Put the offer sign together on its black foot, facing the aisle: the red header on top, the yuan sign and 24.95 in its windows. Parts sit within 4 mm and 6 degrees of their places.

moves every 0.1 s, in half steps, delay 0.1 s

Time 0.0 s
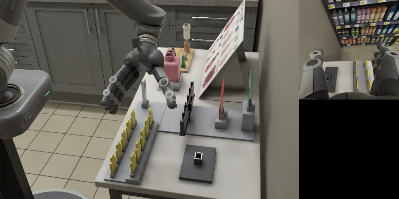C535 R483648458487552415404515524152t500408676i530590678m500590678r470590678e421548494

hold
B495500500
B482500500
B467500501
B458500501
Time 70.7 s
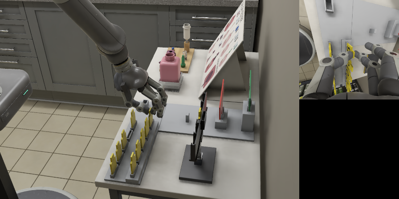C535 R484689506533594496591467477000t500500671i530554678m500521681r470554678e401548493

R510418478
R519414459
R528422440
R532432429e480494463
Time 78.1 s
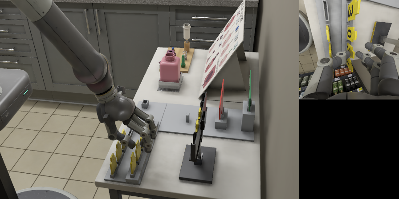C535 R475690465532594495592467477015t500492674i530554678m500531678r470554678e393546474

Rt500508495m500494502
Rm500492500
Rm500490499
Rt500502499m500489498
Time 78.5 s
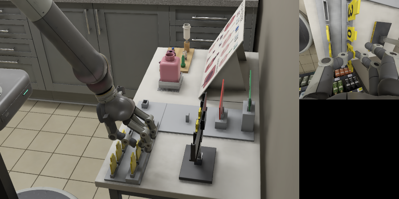C535 R475690465532594495592467477000t500500669i530554678m500524680r470554678e393546474

Rm500488497
Rt500502500
hold
Rt500503501
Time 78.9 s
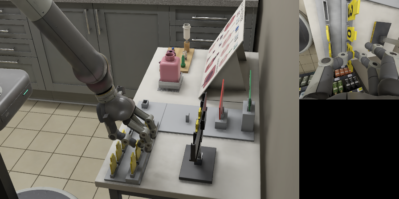C535 R475689465533594494592467477000t500499670i530554678m500521680r470554678e393545474

hold
hold
R500472500
R504440500
R518418505
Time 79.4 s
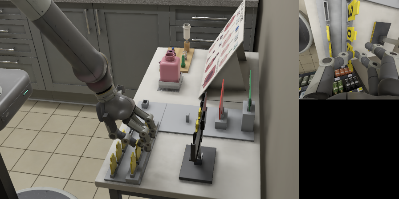C535 R475687465532594494592467477000t500500671i530554678m500521681r470554678e391545475

R535412511
R555414515
R564420518
R569426518
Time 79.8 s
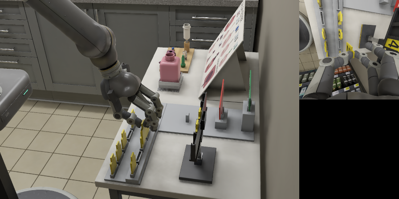C535 R482669467533594494592467477000t500500671i530554678m500522681r470554678e383541478

R572430521502502499500
R574430520
R576430519
R577436517500500500500
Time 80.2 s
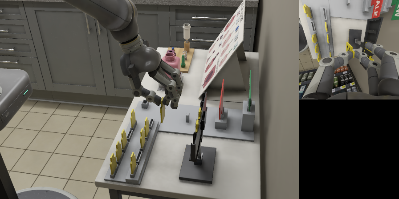C535 R497653471532594495591467476000t500500671i530554678m500522681r470554678e387542479

R580444513e549524487
R582462508
R580482502
R563504499
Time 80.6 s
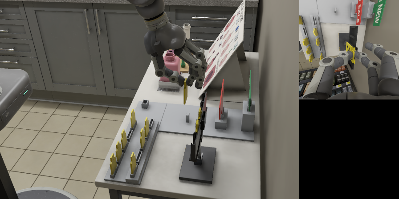C535 R515640474532595495592468476000t500500671i530554678m500522681r470554678e398548476

R541514499499500498500
R519510498
hold
hold
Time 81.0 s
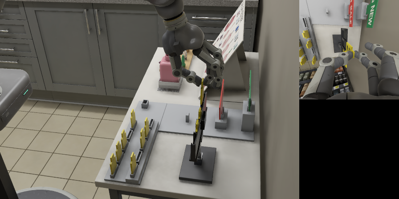C535 R525642474532595495592468476000t500500671i530554678m500522681r470554678e407553475

hold
R497508499
R497516497
R497522497
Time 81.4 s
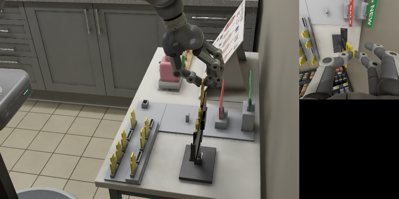C535 R525643474532595495592467476000t500500671i530554678m500522681r470554678e407553475

R499526498499498498500
R498538501
R498548501
R498552501
